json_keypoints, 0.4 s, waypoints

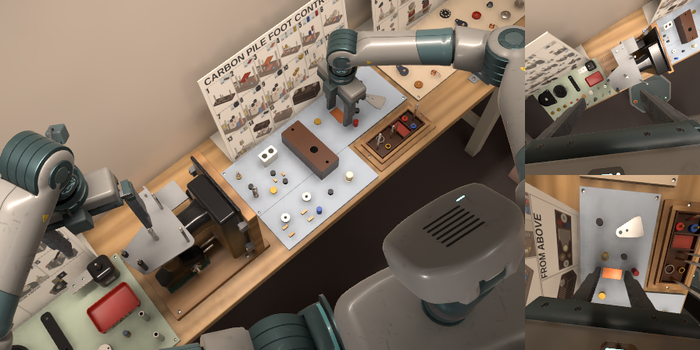R 652 -109 14, -1 0 -100, -96 -28 1, 56. L 361 451 400, 0 0 -100, 0 -100 0, 128. Base. Camera -54 238 1260, 44 -7 -90, -33 -94 -9
{"right": {"points": [653.0, -108.7, 134.0, 688.6, -98.1, 13.7, 615.8, -119.5, 14.2]}, "left": {"points": [361.7, 451.2, 519.9, 361.5, 377.0, 400.0, 361.4, 525.0, 399.8]}, "base": [0.0, 0.0, 0.000]}

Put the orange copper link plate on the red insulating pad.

{"right": {"points": [652.9, -108.7, 133.0, 669.5, -103.8, 12.9, 635.1, -113.9, 13.1]}, "left": {"points": [361.7, 451.2, 519.8, 361.6, 377.1, 399.9, 361.4, 525.1, 399.8]}, "base": [-0.1, 0.0, 0.000]}
